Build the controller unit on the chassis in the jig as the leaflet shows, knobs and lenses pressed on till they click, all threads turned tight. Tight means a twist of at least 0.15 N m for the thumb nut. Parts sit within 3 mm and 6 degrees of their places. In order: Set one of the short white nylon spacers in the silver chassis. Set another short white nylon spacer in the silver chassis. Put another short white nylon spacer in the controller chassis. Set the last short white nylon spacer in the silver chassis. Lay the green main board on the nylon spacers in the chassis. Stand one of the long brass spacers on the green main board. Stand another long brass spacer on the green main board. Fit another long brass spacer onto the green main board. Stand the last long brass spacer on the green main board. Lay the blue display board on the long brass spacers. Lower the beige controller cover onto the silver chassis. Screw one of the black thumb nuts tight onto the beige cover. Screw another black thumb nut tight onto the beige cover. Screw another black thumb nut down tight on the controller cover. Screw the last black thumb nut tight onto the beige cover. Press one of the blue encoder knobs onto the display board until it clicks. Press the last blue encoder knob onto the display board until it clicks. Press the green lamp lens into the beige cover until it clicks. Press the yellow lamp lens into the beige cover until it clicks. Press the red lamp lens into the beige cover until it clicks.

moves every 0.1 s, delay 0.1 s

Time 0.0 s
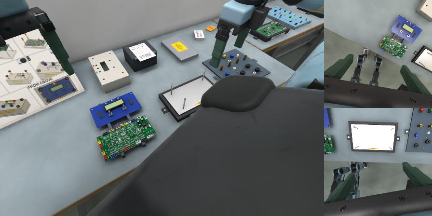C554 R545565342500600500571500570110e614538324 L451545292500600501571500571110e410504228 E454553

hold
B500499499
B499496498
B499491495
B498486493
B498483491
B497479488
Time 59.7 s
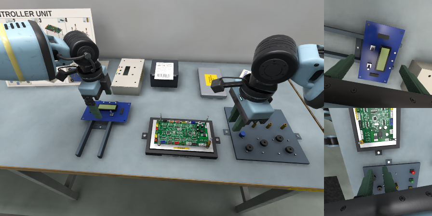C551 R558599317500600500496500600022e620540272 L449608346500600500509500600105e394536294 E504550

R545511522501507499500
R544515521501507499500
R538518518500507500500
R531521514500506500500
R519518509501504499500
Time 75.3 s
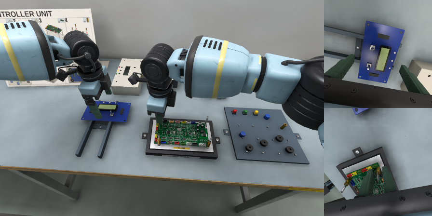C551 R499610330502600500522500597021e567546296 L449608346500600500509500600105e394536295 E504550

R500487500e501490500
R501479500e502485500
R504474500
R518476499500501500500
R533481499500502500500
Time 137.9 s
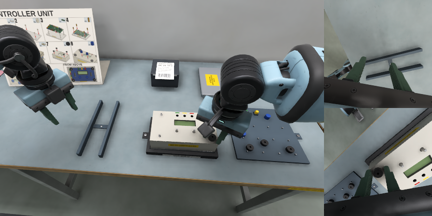C551 R536604307501600501409500542029e609542281 L427596325500600500555500583055e370532274 E504550

R500500500500447500500e502498499
R500500500500447500500
R500500500500446500500
R500500500500446500500e499498500
R500500500501450500482
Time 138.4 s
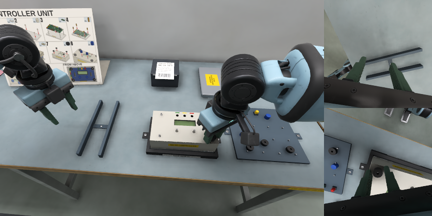C551 R536603307500600501417501445029e609542281 L427596325500600500555500583055e370532274 E504550

R500500500501470500500
R500500500500495500500
R500500500500522500500
R500500500500543500500e498499501
R500500500500551500500
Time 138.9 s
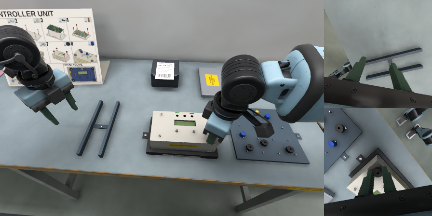C551 R536604307500600502439501421020e609542281 L427596325500600500555500583055e370532274 E504550

R500500500500552500500
R500500500500552501500e500500500
R500500500500552501500
R500500500500552501500
R500500500499552501500e500500500
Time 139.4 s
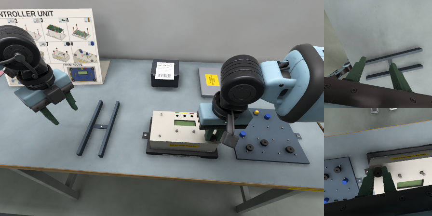C551 R536604307501600502400501508020e609542281 L427596325500600500555500583055e370532274 E504550

R500500500499553501500
R500500500500553501500
R500500500500552501500e499500500
R500500500500552501500
R500500500500553501500
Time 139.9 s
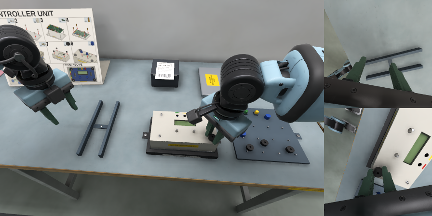C551 R536604307501600501453500588020e609542281 L427596325500600500555500583055e370532274 E504550

R500500500500553500500
R499500500500553500500e501499500
R499500500500553501500
R500500500500553501500
R500500500500553500500e500501500
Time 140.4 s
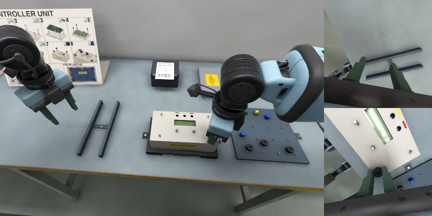C551 R536604307500600500558499581020e609544281 L427596325500600500555500583055e370532274 E504550

R500500500500552500500
R500500500500553501500
R500500500500554501500e502500499
R500500500500554501500
R500500500500554500500
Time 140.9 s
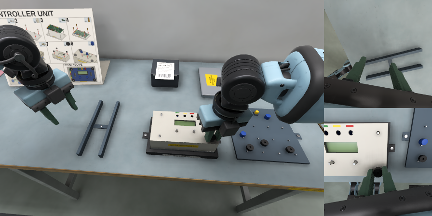C551 R536604307500600501600500506020e609544281 L427596325500600500555500583055e370532274 E504550

R500500500500550500500e500500500
R500500501500532501500
hold
R500500500500502500500
hold
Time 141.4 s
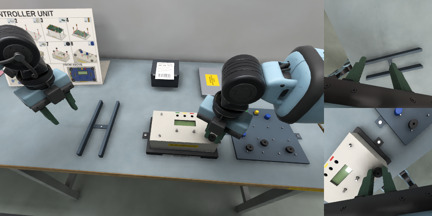C551 R536604307500600501581501442020e609544281 L427596325500600500555500583055e370532274 E504550

R500500500500502500500
R500500500500513500500
R500500500500524500500
R500500500500518500500
R500500500500508500500
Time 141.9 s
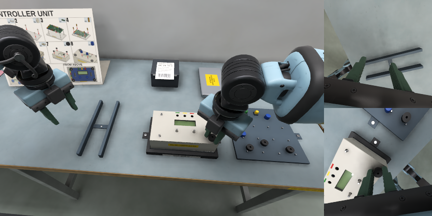C551 R536604307500600501567501426021e609545281 L427596325500600500555500583055e370532274 E504550

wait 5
R500501500
hold
hold
R500501500500500500510
R500501500500500500509
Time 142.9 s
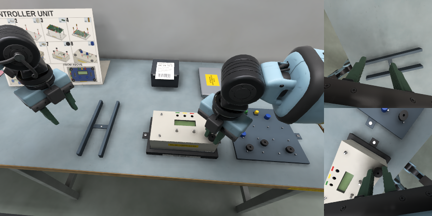C551 R536604307500600501566500425027e609545281 L427596325500600500555500583055e370532274 E504550

hold
hold
R500497500
R500491500
R501487500500499500500
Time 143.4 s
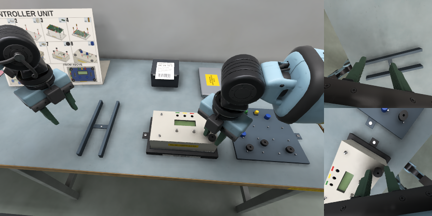C551 R536603307500600501566500424030e609545281 L427596325500600500555500583055e370532274 E504550

R503488500500497500500
R508491501500492500500
R514493502500487500500
R520495502500485500500e514494489
R525497502500483500500
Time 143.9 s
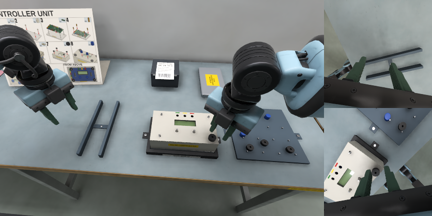C551 R541598308500600501576501435030e612542279 L427596325500600500555500583055e370532274 E504550

R527499503500482500500
R528501503500481500500
R530503503500481500500
R530504503499482500500
R531506503500482499500
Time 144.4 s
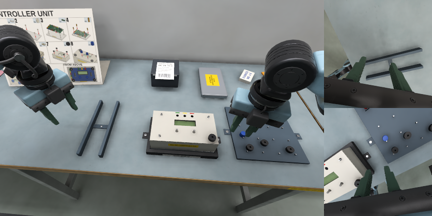C551 R556598309500600501594501465030e622542270 L427596325500600500555500583055e370532274 E504550

R530507503500482499500
R530508503500482500503
R529509503500482500500e513500483
R528511503500481500500
R527513503500481499500
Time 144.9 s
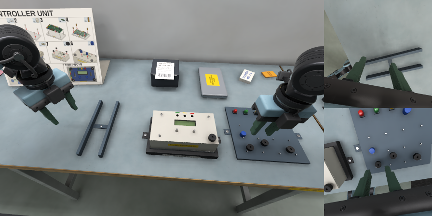C551 R573602310500600500600500499033e630543259 L427596324500600500555500583055e370532273 E504550

R524514503500483499500
R519515502500485500500
R513514501500488500500
R508513501500493500500
R503509500
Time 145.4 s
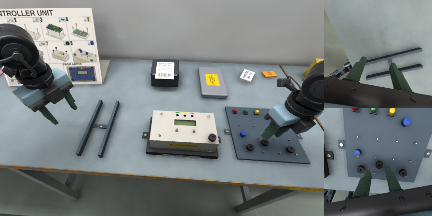C551 R583609312500600500596500527033e634545253 L427595324500600500555500583055e370532273 E504550

R501504500
hold
hold
R500504500
R500508500
R500514500
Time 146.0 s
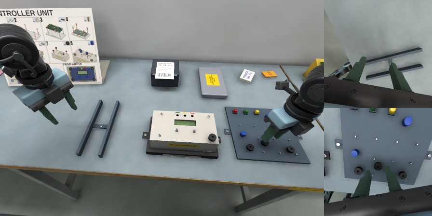C551 R584612312500600500596500528033e634547253 L427596324500600500555500583055e370532273 E504550

R500518500
R500516500
R500511500
R500506500
R500503500e499497501
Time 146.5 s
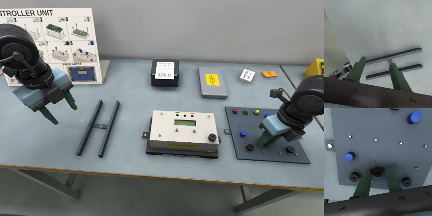C551 R584619312500600500596500528033e633550254 L427596324500600500555500583055e370532273 E504550

hold
R500500500
R500501499
R500500500501500499468
R500500500
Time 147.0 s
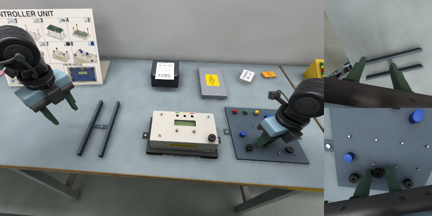C551 R584621312500600500596500528033e633550254 L427596325500600500555500583055e370532274 E504550

R500500500500500500500
hold
hold
hold
hold
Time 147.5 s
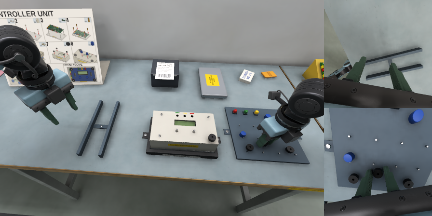C551 R584621312500600500596500528020e633550254 L427596325500600500555500583055e370532274 E504550

hold
R500499500
R500493500
R499487500
R497483500500497500500
R495481501500494500500
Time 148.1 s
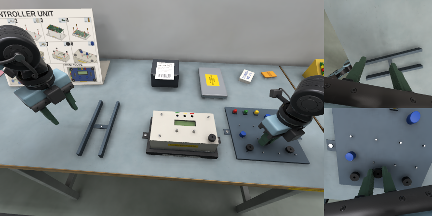C551 R584618312500600500596500528020e634549254 L427596325500600500555500583055e370532274 E504550

R491481502500489500500
R485481504500485500500
R481483504499483500500
R478485504500482500500
R476486505500482500500
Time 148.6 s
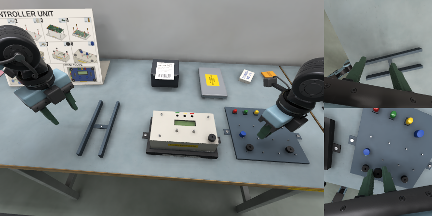C551 R578608313500600500587500549020e631546258 L427596325500600500555500583055e370532274 E504550

R475487506500481500500e486492519
R474489506500482500500
R472490506500482500500
R472491506500482500500
R472491506500482500500
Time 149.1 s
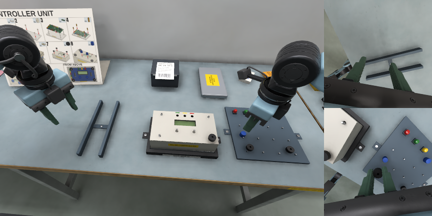C551 R563601316501600500565500576020e624543268 L427596325500600500555500583055e370532274 E504550

R471493506500481500500
R471494507500481500500
R471494507501482500500e478495518
R471494506501482500500e479494516
R470496506500482500500e477496516
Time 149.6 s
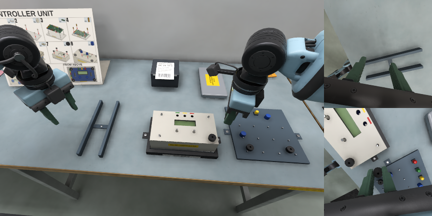C551 R547597320501600500534499594020e613541278 L427596325500600500555500583055e370532274 E504550

R471496507500482500500
R471497506500482500500
R471497506500482500500
R471498506500482500500
R471498506501481500500
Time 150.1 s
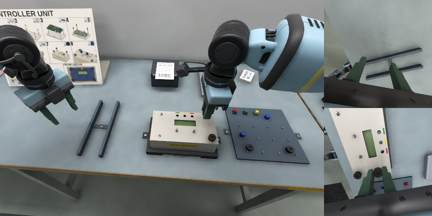C551 R531595323501600500500500600020e599540287 L427596325500600500555500583055e370532274 E504550

R471499506501482500500
R472500506500482500500
R473501506500482500500e475499508
R474501506500482500500e475497507
R475501506500482500500
